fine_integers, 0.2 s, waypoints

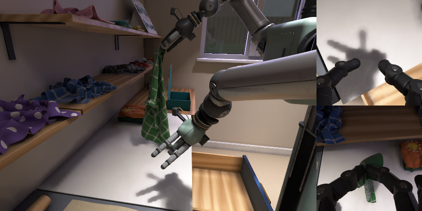R 576 -48 1253, 75 1 -66, 1 -100 1, 0, tips 0 -15 143, 23 89 140, 0 2 146, -23 78 145. L 481 219 912, 48 -26 -84, -49 -87 -1, 26, tips 0 23 145, 23 -103 129, 0 -21 147, -23 -100 131. Base. Camera 445 797 1268, 16 -93 -32, -98 -18 2
57632,-4814,125339,-28580,-237,-13028,0,0,-1486,14288,2303,8878,14019,0,164,14576,-2303,7768,14488,48053,21865,91170,27944,-7326,8308,2582,0,2266,14502,2303,-10259,12904,0,-2086,14673,-2303,-10034,13122,0,0,0

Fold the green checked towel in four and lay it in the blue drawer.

59083,-5138,125964,-28486,-247,-13267,0,0,1364,12722,2303,8952,13985,0,-3944,10875,-2303,7837,14430,48231,21720,91151,27684,-7624,8383,2605,0,2257,14509,2303,-10290,12867,0,-2065,14645,-2303,-10284,12872,5,1,3
